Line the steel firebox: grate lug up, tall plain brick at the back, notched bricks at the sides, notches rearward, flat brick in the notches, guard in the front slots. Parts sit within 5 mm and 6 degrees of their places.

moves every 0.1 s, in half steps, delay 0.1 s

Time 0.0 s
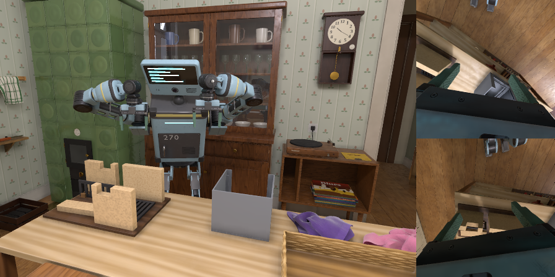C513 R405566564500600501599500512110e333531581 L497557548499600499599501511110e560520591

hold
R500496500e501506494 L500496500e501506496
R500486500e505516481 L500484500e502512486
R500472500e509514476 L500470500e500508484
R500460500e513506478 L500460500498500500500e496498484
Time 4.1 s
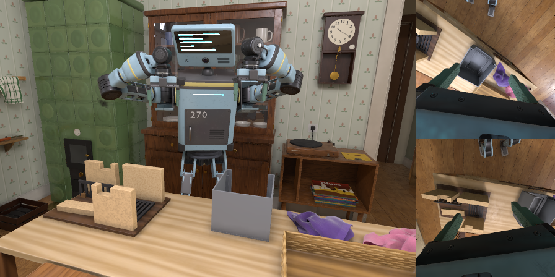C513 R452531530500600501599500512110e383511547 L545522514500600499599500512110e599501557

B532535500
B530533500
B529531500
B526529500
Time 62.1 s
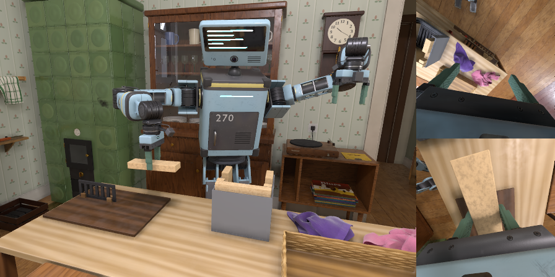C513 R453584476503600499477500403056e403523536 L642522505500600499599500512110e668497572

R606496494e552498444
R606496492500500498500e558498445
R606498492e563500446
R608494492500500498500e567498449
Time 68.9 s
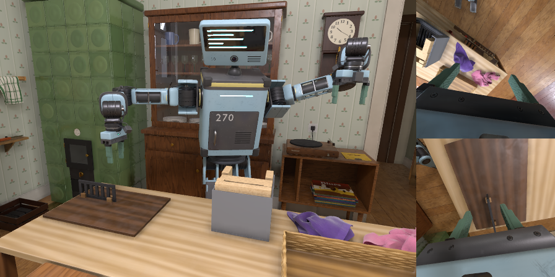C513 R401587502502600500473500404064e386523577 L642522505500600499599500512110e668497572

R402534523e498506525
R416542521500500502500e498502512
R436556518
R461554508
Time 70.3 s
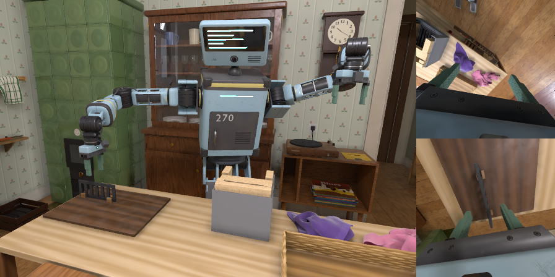C513 R377604507501600500473500404064e386525581 L642522505500600499599500512110e668497572

R502554500
R500560500
R500556500
R500542500500502500462
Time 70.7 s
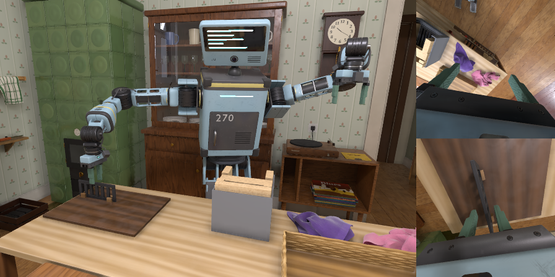C513 R377616507501600500473501404038e387526577 L642522505500600499599500512110e668497572

R500526500
R500512502
R500504500
hold
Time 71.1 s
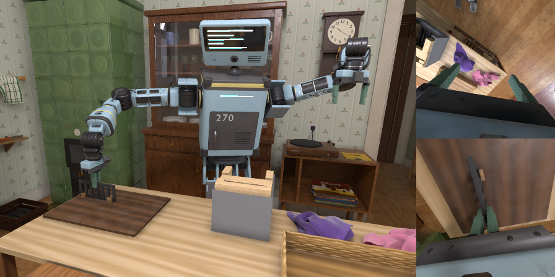C513 R377621508501600500472500404008e387527574 L642522505500600499599500512110e668497572

hold
R500486500
R500468500
R502442498
R506420501
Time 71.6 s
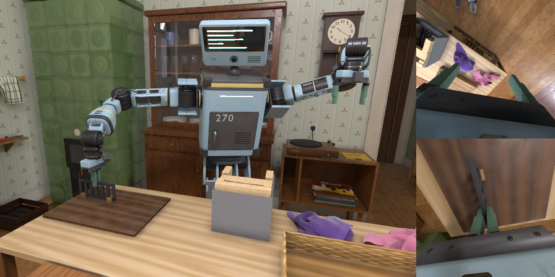C513 R377618507501600500472501404008e387526575 L642522505500600499599500512110e668497572

R514406500
R526400498e495498533
R542404498e500500526
R558410497e498500516
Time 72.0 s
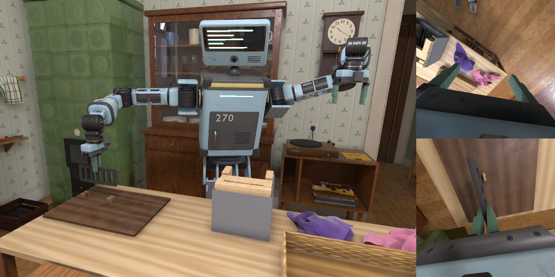C513 R380599508501600500472501404008e386525582 L642522505500600499599500512110e668497572

R572424497e501500504
R584432493
R592444494
R598450493
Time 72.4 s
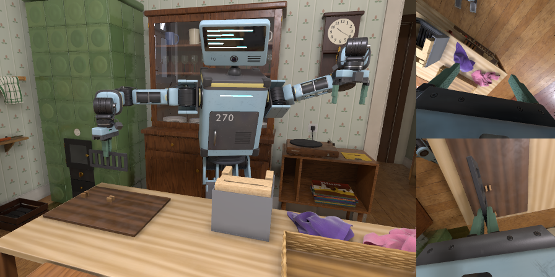C513 R395582507501600500472501404008e386524584 L642522505500600499599500512110e668497572

R600460493
R602468493
R606474494
R606478494
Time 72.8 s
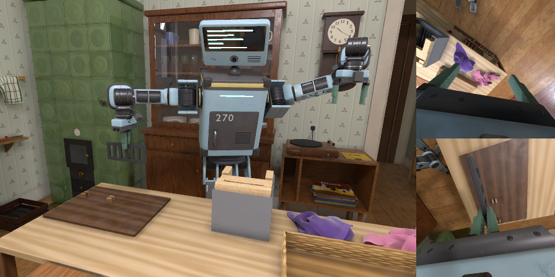C513 R416574506501600500472501404008e386523577 L642522505500600499599500512110e668497572

R606482494
R604486494498498498500
R604488494
R607490496e530488419
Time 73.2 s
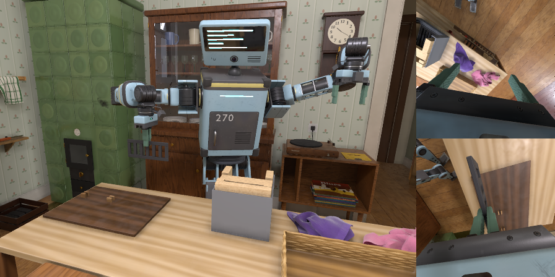C513 R440570505501600500473500404008e389522564 L642522505500600499599500512110e668497572

R608492494e538482413
R606494494500500500500e545482412
R607496496e550488414
R605498496e560490414
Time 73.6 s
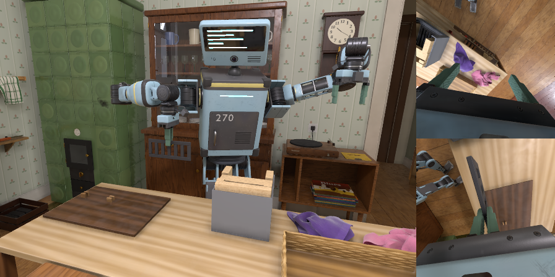C513 R463569504500600500473500404008e397519545 L642522505500600499599500512110e668497572

R604496494e570492415
R606494494e577488420
R607498496e582488425
R607496496e585486433
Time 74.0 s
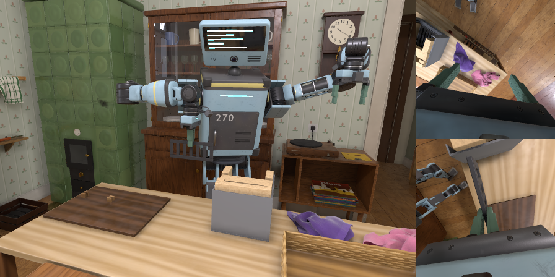C513 R486569503500600501473501404008e412517526 L642522505500600499599500512110e668497572

R605496496
R606494494
R607498496500498500500
R605496496
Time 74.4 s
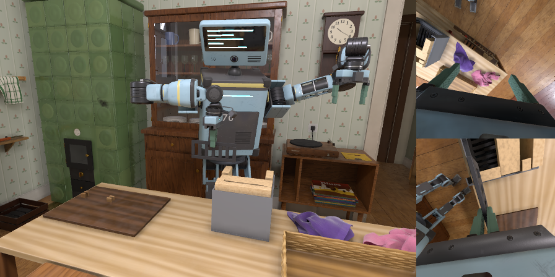C513 R509569503500600501473500404008e433515512 L642522505500600499599500512110e668497572

R605496496
R603496497e598492477
R592498496e589492485
R576500497e573500491
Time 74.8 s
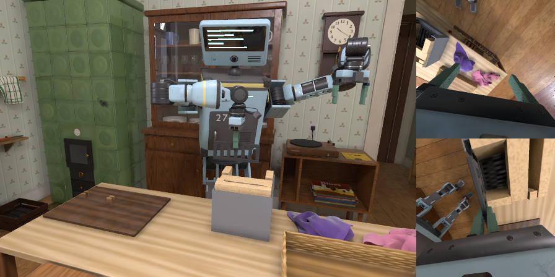C513 R533569502499600501473501404008e456515505 L642522505500600499599500512110e668497572

R552506496e552504496
R530510498e528504500
R510506499e510504500
R502500500e502500500
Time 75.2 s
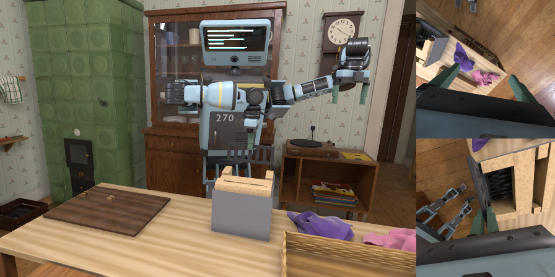C513 R545571501499600500473500404008e468515504 L642522505500600499599500512110e668497572

Re500498500
hold
hold
hold
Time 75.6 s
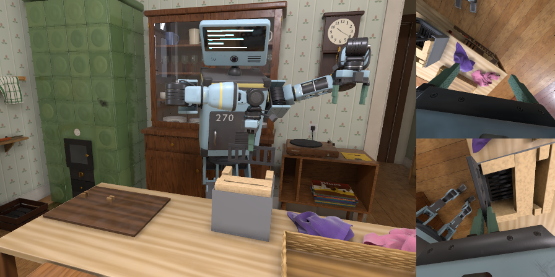C513 R546572501499600500473500404008e468516504 L642522505500600499599500512110e668497572

hold
hold
R498514500
R498532500502500500500
R498540500
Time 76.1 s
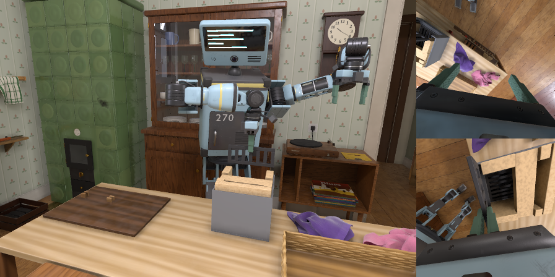C513 R545574501500600501473500404008e468517504 L642522505500600499599500512110e668497572

R500538500
R501534504
R501528506
R501524504
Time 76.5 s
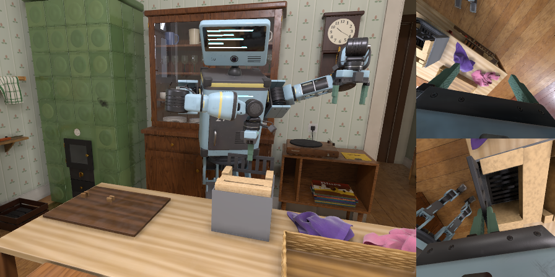C513 R545583502500600501473501404008e468522503 L642522505500600499599500512110e668497572

R501522504
R501526504
R500534502
R500550498
